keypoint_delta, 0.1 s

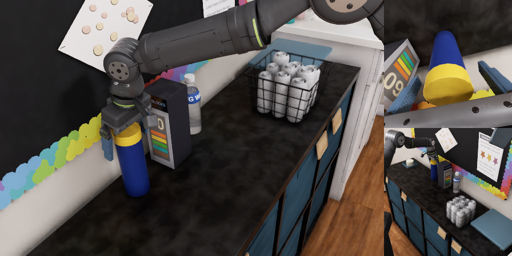R -183 510 665, -17 98 12, -57 0 -82, 110. Camera 664, -3 59 81, 100 6 0

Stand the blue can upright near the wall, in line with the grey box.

R500500500
